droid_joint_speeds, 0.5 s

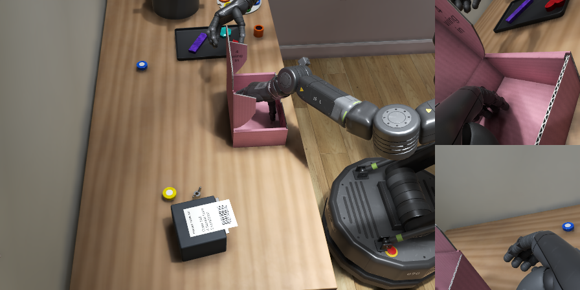R joints 61 35 -39 62 98 -51 20, 673 -187 960, 1 87 -50, 100 -1 0, 60, tips 15 10 125, 21 84 125, 4 84 126, -12 85 121, -27 84 111. L joints 82 14 -94 71 63 -45 30, 593 -39 815, 1 -1 -100, -80 60 -1, 93, tips 15 7 124, 21 -97 126, 4 -105 124, -13 -100 122, -28 -99 105. Torso joints 258. Base. Camera 783 905 1836, -5 -62 -78, -100 7 0

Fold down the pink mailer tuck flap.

[0.19, 0.20, -0.10, 0.43, -0.22, -0.16, 0.47, 0.69, 0.000, 0.034, 0.000, 0.000, -0.025, 0.000, 0.000, -0.028, 0.000, 0.000, -0.035, 0.000, 0.001, -0.024, 0.000, 0.00, 0.00, 0.00, 0.00, 0.00, 0.00, 0.00, 0.18, 0.000, 0.015, -0.002, 0.000, -0.007, -0.002, 0.001, -0.005, -0.001, 0.000, 0.000, 0.000, 0.000, 0.000, 0.000, 0.000, 0.000, 0.000, 0.000]
